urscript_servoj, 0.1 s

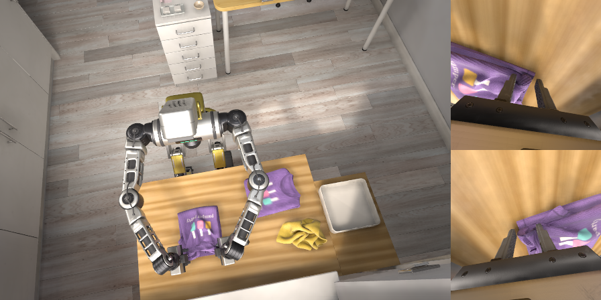R joints 88 11 -89 39 -71 90 -64, 575 -83 26, -17 30 -94, -99 -5 16, 42. L joints 88 13 -87 45 -73 87 -54, 571 67 26, -13 -32 -94, 99 5 -15, 39. Torso joints 230. Base. Camera 723 132 1459, -40 2 -91, 14 99 -4
servoj([1.5439, 0.1973, -1.5531, 0.6796, -1.2459, 1.5678, -1.1175]) # right
rq_move(158) # right
servoj([1.5315, 0.2256, -1.5243, 0.7909, -1.2799, 1.5138, -0.9449]) # left
rq_move(164) # left
set_torso([0.230])
set_base([0.000, 0.000, 0.0000])

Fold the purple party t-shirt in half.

rq_move(165) # right
